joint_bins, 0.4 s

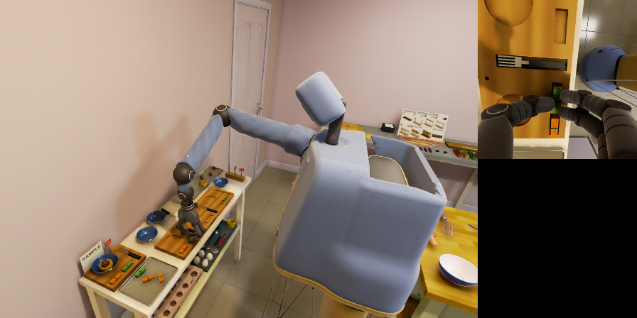R joints 95 20 -113 114 -69 -1 4, 603 1 48, -6 0 -100, -100 3 6, 7, tips 0 -16 158, 15 14 160, -15 14 160. Torso joints 778. Base. Camera 74 839 994, 30 -84 -46, -93 -36 5

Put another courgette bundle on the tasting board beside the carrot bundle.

124 127 127 126 130 123 130 0 128 128 128 128 128 128 128 128 128 128 128 128 128
